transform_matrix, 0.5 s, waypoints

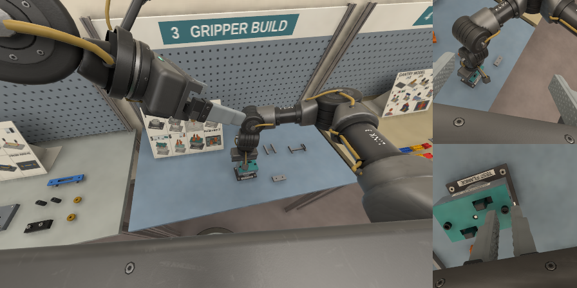R 458 -146 975, 0 0 -100, -5 100 0, 15. L 335 -17 1449, 32 -74 -59, -88 -47 12, 110. Base. Camera 124 -5 1609, 59 -4 -80, -6 -100 0
right matrix: -0.999 -0.050 -0.003 0.458 -0.050 0.999 -0.005 -0.146 0.003 -0.005 -1.000 0.975; gripper: 0.015
left matrix: 0.361 -0.877 0.319 0.335 -0.478 -0.467 -0.744 -0.017 0.801 0.116 -0.587 1.449; gripper: 0.110
base: 0.000 0.000 0.000

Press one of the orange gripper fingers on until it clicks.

right matrix: -0.785 -0.620 0.002 0.472 -0.620 0.785 -0.004 -0.157 0.001 -0.005 -1.000 1.000
left matrix: 0.361 -0.877 0.318 0.335 -0.478 -0.467 -0.744 -0.017 0.801 0.116 -0.588 1.449
base: 0.001 0.000 0.000
